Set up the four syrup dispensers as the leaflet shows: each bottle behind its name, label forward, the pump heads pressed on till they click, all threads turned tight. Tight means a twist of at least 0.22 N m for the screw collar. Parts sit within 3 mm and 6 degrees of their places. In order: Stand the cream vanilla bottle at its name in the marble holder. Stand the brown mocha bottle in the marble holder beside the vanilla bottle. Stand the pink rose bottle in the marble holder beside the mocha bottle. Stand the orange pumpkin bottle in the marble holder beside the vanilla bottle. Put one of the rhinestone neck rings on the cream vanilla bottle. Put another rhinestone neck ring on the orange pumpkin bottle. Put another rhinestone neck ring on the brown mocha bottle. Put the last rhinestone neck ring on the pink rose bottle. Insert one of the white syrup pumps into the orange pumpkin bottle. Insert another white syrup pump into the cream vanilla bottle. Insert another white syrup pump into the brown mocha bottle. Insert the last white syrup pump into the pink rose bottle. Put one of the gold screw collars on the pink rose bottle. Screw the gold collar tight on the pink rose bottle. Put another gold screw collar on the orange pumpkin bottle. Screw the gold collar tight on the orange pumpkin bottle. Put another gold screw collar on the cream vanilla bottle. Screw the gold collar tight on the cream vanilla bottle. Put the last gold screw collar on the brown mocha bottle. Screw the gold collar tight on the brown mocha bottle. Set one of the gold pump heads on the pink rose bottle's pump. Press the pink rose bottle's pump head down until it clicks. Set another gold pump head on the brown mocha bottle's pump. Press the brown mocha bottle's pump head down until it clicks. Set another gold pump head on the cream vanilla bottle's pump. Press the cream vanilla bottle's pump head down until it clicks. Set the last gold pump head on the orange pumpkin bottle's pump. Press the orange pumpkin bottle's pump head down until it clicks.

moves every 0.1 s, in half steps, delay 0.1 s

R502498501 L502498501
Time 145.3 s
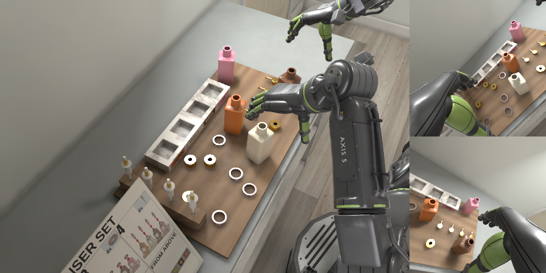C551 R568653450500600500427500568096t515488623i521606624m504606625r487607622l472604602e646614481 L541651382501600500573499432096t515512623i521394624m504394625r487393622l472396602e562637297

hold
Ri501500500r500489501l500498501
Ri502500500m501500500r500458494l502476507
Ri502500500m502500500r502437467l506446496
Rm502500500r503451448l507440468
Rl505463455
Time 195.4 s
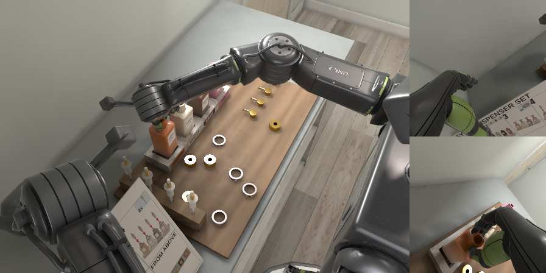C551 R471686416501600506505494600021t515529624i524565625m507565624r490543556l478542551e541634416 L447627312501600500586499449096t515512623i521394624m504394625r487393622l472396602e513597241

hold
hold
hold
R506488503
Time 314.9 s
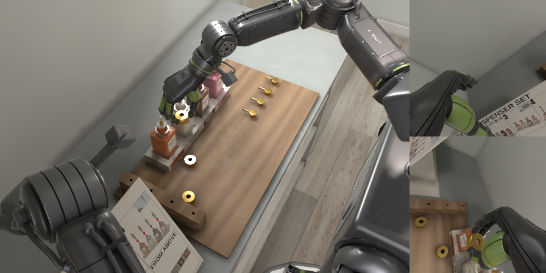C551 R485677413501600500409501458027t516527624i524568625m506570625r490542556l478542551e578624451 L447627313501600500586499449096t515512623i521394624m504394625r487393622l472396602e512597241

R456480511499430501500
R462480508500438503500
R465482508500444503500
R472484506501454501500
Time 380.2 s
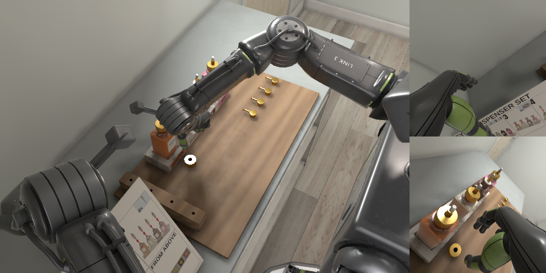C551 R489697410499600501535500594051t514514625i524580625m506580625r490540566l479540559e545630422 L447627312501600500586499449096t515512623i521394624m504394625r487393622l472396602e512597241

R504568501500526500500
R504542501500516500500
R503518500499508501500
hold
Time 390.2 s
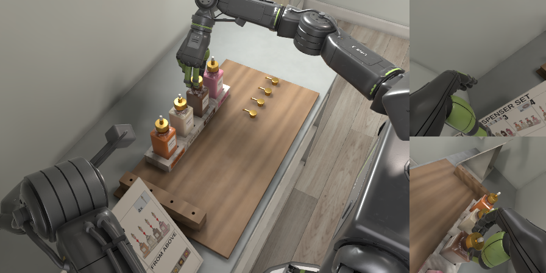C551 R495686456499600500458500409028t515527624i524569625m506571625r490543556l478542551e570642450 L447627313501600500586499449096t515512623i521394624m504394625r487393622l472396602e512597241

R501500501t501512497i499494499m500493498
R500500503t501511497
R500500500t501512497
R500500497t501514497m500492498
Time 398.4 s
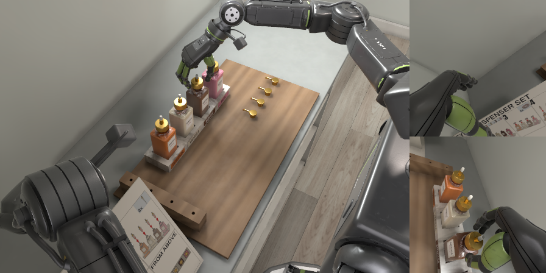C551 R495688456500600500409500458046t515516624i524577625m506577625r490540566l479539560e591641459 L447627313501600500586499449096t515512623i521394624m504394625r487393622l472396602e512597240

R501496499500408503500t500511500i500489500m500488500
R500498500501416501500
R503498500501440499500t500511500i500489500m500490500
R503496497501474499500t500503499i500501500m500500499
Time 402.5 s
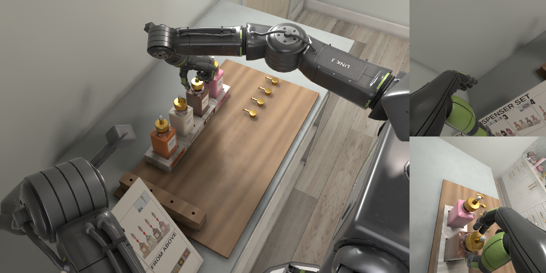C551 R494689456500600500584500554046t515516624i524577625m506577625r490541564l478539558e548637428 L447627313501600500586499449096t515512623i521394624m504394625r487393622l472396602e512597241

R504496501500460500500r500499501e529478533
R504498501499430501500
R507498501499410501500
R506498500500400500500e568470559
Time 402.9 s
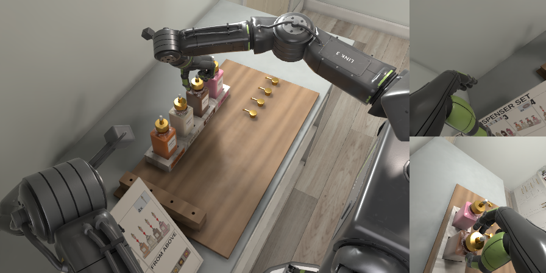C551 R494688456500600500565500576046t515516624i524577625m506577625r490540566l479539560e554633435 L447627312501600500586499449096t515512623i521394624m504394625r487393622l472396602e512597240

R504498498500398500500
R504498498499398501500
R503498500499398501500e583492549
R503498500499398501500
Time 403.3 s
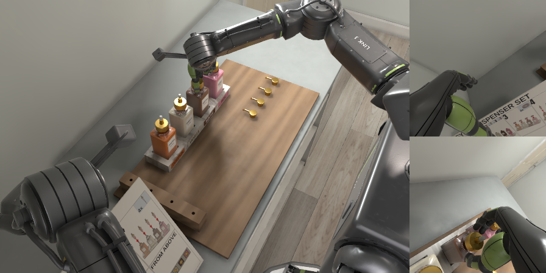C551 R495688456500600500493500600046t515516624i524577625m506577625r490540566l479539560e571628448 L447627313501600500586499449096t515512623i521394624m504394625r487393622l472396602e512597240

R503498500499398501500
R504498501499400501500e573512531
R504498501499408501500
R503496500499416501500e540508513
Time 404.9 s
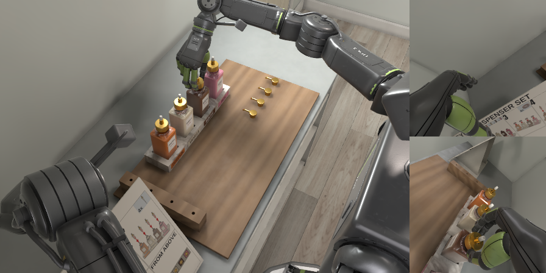C551 R495688457500600499449499414031t515524624i524570625m506569625r490540566l479539560e570645450 L447627313501600500586499449096t515512623i521394624m504394625r487393622l472396602e512597241

Rt501521493i498492497m500493496r500500497
R506498500501510499500t501524492i498487496m500489495r500500497l501500497
R504498498501534499500m500489496r500500497
R501496499500560500500t502524492i498484496m499485495r500500497l501500498
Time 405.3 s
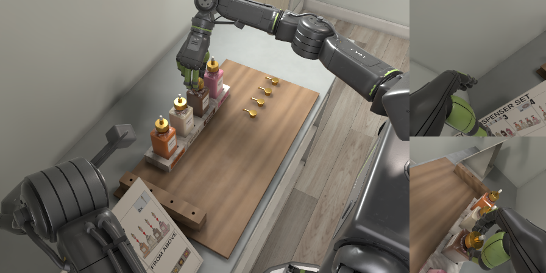C551 R495689457500600500456500410028t515527623i523570625m506569624r490540563l479539557e570645450 L447627313501600500586499449096t515512623i521394624m504394625r487393622l472396602e512597240

R504498498500580500500t503525492r500500497l500500498e589500540
R504498498500592500500r500500497l500500498
R504498498499590501500
R501500499499584501500i499486496m501487495r500501497l500501498
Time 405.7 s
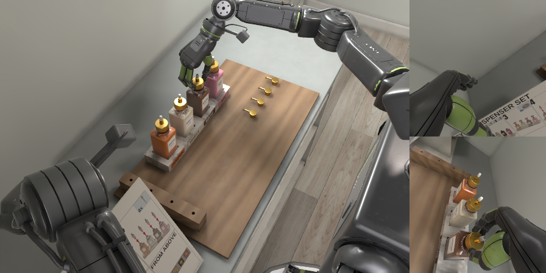C551 R495688456501600501415501448027t514526624i523569625m505568624r490540560l479539555e587645458 L447627313501600500586499449096t515512623i521394624m504394625r487393622l472396602e512597240

R501500499500582500500
R501500499500580500500
R501500499500580500500m499487496r499501499l500501498
R501502499501584499500
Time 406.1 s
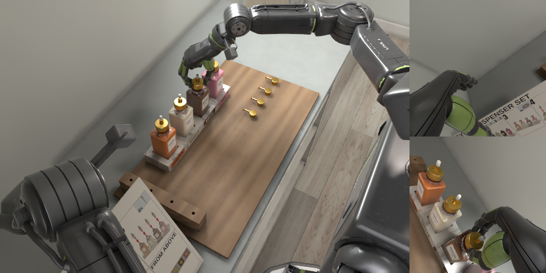C551 R495688456500600500400500507027t514526624i525569625m507568624r490541557l479540553e595642460 L447627313501600500586499449096t515512623i521394624m504394625r487393622l472396602e512597240

R501502499501590499500
R501502499500596500500t504526491r500502499l500501500
R500502500500602500500e427490475
R500502500499606499500
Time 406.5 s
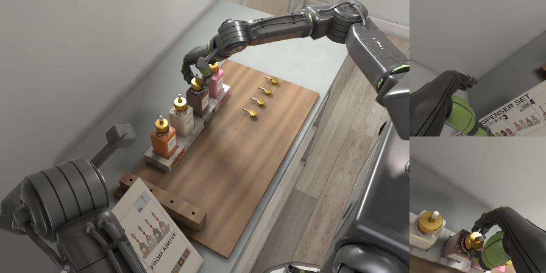C551 R495688456500600500421500561027t514526624i525569625m505568625r490542557l478541551e589640458 L447627313501600500586499449096t515512623i521394624m504394625r487393622l472396602e512597241

R501502501500608497500e407494456
R501502501500610497500
R503502500500608497500e409506442
R504504498500606497500e412488433
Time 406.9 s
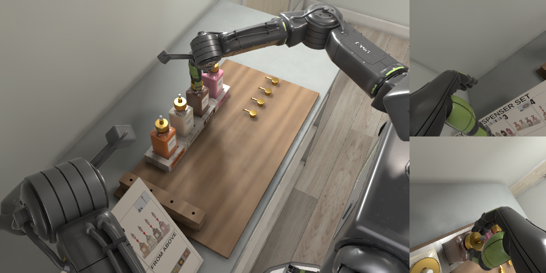C551 R494688456499600500499500600027t515526624i524568625m505568625r490543556l478542551e570638449 L447627312501600500586499449096t515512623i521394624m504394625r487393622l472396602e512597241

R504504498500604497500e420472424
R503502500500596500500e424484423
R503500500499572501500
R503500500497548500500t502519495i498491498m500491497
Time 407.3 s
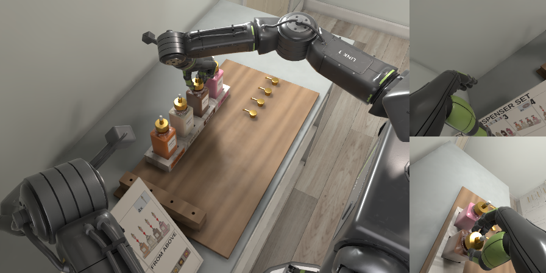C551 R494689456500600501569499572027t515526624i524568625m505568625r490543556l478542551e553635435 L447627312501600500586499449096t515512623i521394624m504394625r487393622l472396602e512597241

R503500500499526499500t501506499i499497499m500497499
Rt500499500i500501500m500501500
Rt500497500i500503500m500503500
R503502500499500501500t500494500i500505500m500505500
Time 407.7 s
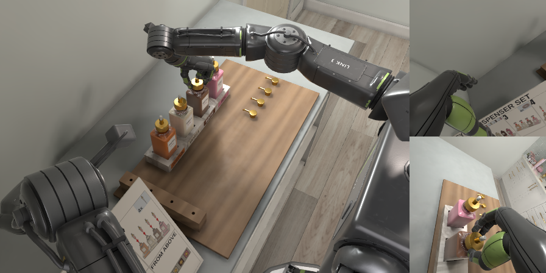C551 R494689456501600500584499554030t514525624i524570625m505569625r490543556l478542551e548637428 L447627313501600500586499449096t515512623i521394624m504394625r487393622l472396602e512597241

Rt501492500i500508500m500508500r500500503l500500503
R504498501i500506500m501506500r500498506l501498505
Rt500497500i500502500r500499504l501497506
Rr500498505
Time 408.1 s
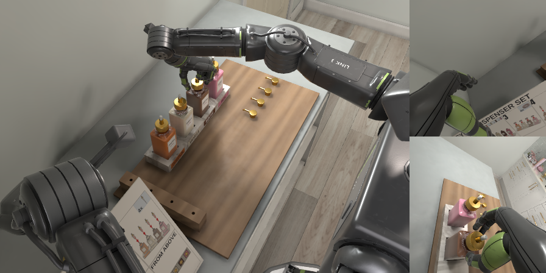C551 R494689456500600500584500554045t515517624i524577625m506577625r490542559l478541554e548637428 L447627313501600500586499449096t515512623i521394624m504394625r487393622l472396602e512597241

Rr500498503l500500502
R503496500500502500500r500498503l500500502
R503496500500496500500r500500502e503492497
R506498500500470500500r500500502e522478526
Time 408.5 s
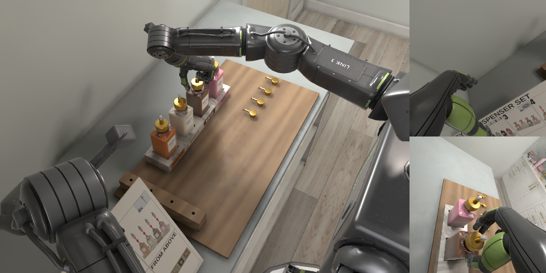C551 R494689456500600500584500554046t515516624i524577625m506577625r490540564l478539558e547637428 L447627313501600500586499449096t515512623i521394624m504394625r487393622l472396602e512597240

R506498503501442501500
R504498501500420500500r500500501
R506498500500408500500
R504496498499404501500
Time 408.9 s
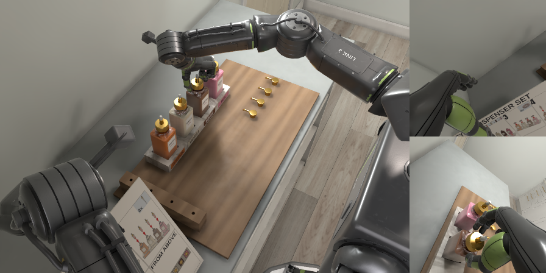C551 R494689456501600500557499582046t515516624i524577625m506577625r490540566l478539559e556632437 L447627313501600500586499449096t515512623i521394624m504394625r487393622l472396602e512597240

R503498500499402501500e572480552
R503498500499402501500
R504498498499404501500
R503498500499404501500e576502539
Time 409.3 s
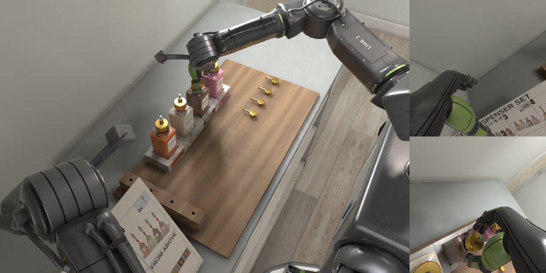C551 R495689456500600500485500599046t515516624i524577625m506577625r490540566l478539559e572628449 L447627313501600500586499449096t515512623i521394624m504394625r487393622l472396602e512597240

R504498501499404501500
R504498501499406501500
R503498500499410501500e551510518
R501498501499416501500
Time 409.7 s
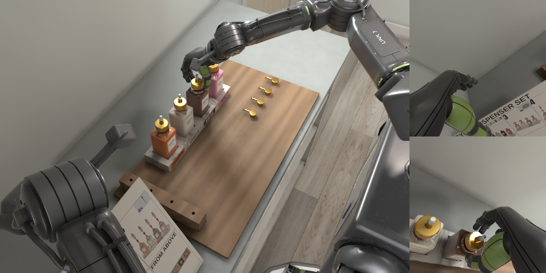C551 R495689456501600500423500564046t515516624i524577625m506577625r490540566l478539559e589630457 L447627313501600500586499449096t515512623i521394624m504394625r487393622l472396602e512597241

R501496501499424501500
R503498503499428501500
R501498501499430501500
R501498501499428501500
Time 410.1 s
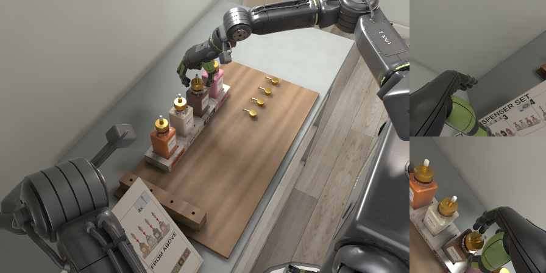C551 R495689456501600500400500508046t515516624i524577625m506577625r490540566l478539559e595633459 L447627313501600500586499449096t515512623i521394624m504394625r487393622l472396602e512597241

R501496501499422501500e467560497
R504498501501414501500
R504502501501414501500t500512500i500489500m500489500
R501498499499422501500
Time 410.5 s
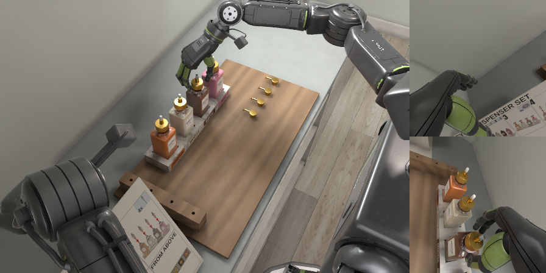C551 R495689457500600500413500451046t515516624i524577625m506577625r490540566l478539559e589643458 L447627313501600500586499449096t515512623i521394624m504394625r487393622l472396602e512597240

R501498499500444500500t500511500i499490500m500489500
R501498499501474501500t501503499i499501500m500500499r500500499
Rt501514496i498496498m500496497r500500497l501500498
Rt502525491i498490496m499491495
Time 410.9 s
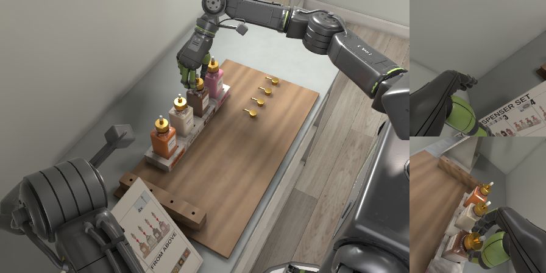C551 R495689456500600500440499420030t515524625i524569626m506569626r490540566l478539559e577645453 L447627313501600500586499449096t515512623i521394624m504394625r487393622l472396602e512597240

R504496501500516500500i499488497m499489496r500500497l501500497
R503496500501542499500t501525491i499484496m500485495r500500497
R504496498501564499500t502524492r500500497l501500498e559492525
R503498497500578500500r500500497l500500498e564478525
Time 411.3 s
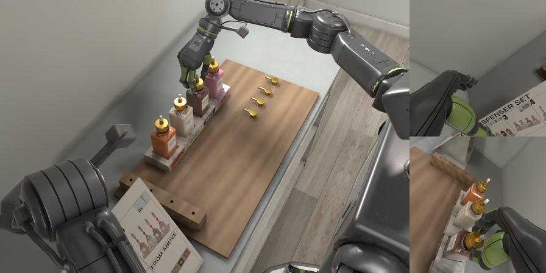C551 R495689457500600500429500430027t515527623i524569625m506570625r490540562l479539556e582645456 L447627313501600500586499449096t515512623i521394624m504394625r487393622l472396602e512597240

R503498500500584500500t504526491r500500497l500500498
R503498500500582500500
R501500499500578500500i497487496r500501498l500501498e521468504
R501500499500576500500
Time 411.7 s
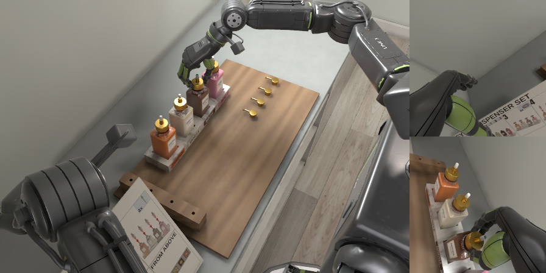C551 R495689456500600500401500483027t513527624i525568625m506569625r490540559l479539554e594640459 L447627313501600500586499449096t515512623i521394624m504394625r487393622l472396602e512597240

R501500499500572500500
R501500499500566500500t505526491r499501499l500501499
R500500500500564500500
R501500501500566500500
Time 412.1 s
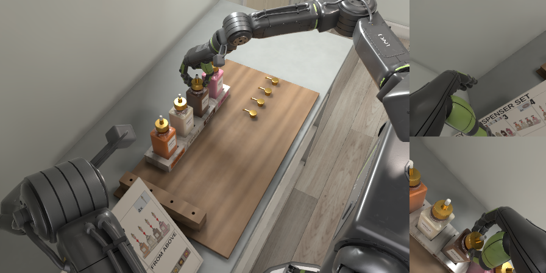C551 R495689456500600500407500536027t514527624i524568625m506569625r490541557l479541552e594635459 L447627313501600500586499449096t515512623i521394624m504394625r487393622l472396602e512597241

R501500499500566500500r500501499l500501499
R500500500500560500500e454488484
R501500501499548499500
R501500501500538497500
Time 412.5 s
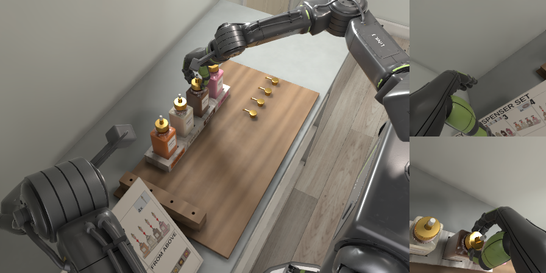C551 R495689456499600500434499575027t514526624i524568625m506569625r490542556l478542551e586633457 L447627313501600500586499449096t515512623i521394624m504394625r487393622l472396602e512597241

R503500500501532499500
R503500500500530500500
R503500500500532500500
R501500501500532500500
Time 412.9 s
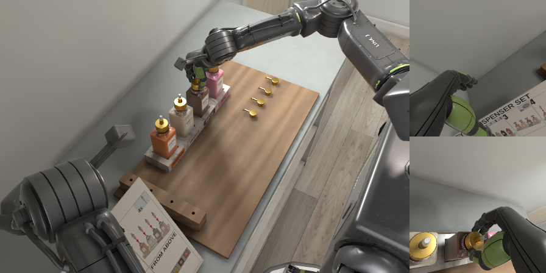C551 R495689456500600500456500590027t514526624i524568625m506569625r490542556l478542551e580632454 L447627313501600500586499449096t515512623i521394624m504394625r487393622l472396602e512597241

R501500501500532500500
R503500500500532500500e471496484
R503500500500532500500
R503498500500530500500e473490482
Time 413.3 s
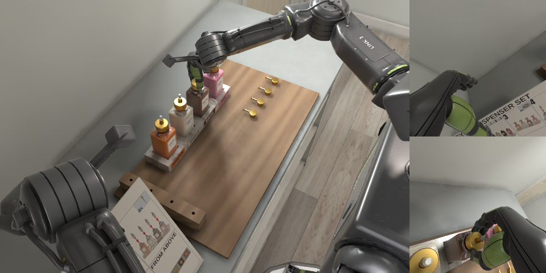C551 R494689456500600500479500598027t512526624i524568625m506569625r490542556l478542551e574632451 L447627313501600500586499449096t515512623i521394624m504394625r487393622l472396602e512597241

R504500501499522499500
R504498501500490500500t509526491r500501500e506510506
Re513510510
hold
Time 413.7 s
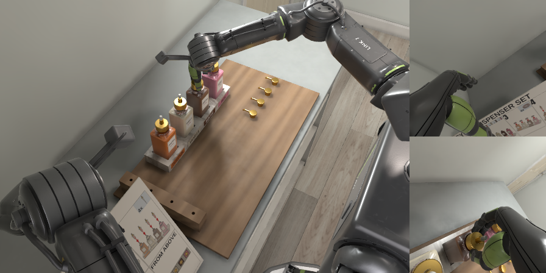C551 R494689456500600501488499599027t511527623i524568624m507569625r490542556l478542551e572631450 L447627312501600500586499449096t515512623i521394624m504394625r487393622l472396602e512597241

hold
hold
R503498500500510500500
R503498500500520500500
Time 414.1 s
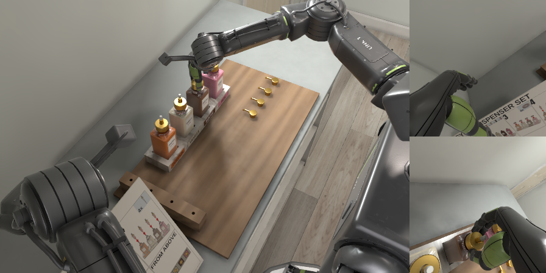C551 R494689456500600501486499599027t513526624i524568624m507569625r490543556l478542551e573632450 L447627313501600500586499449096t515512623i521394624m504394625r487393622l472396602e512597241

R501498501500524500500
R504498501500522500500t510527491m499486495
R504498501500514500500
hold
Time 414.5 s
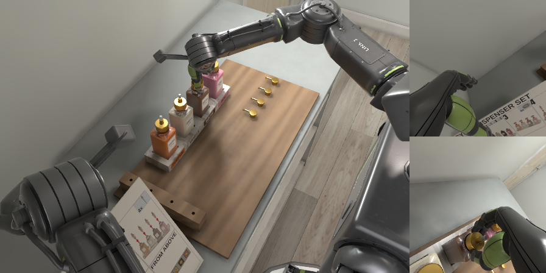C551 R494689456500600501501499600027t511527623i524567624m507569625r490543556l478542551e569632448 L447627313501600500586499449096t515512623i521394624m504394625r487393622l472396602e512597241

hold
Rt512527491
hold
R504498501500492500500t507514497i498494499m499493498
R504498501499476501500t499500500i500499500m500499500
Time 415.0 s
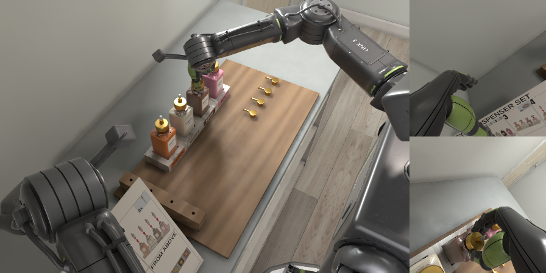C551 R494689456500600501502499600027t511527623i525567624m507569625r490543556l478542551e569632448 L447627313501600500586499449096t515512623i521394624m504394625r487393622l472396602e512597241

R504498501499474501500t499498500i500502500m500502500
R503498500500486500500t499497500i500504500m501504500
Rt501492500i500509500m500509500r500499502l500499501
Rt503491500i499509500r500499504l501497503
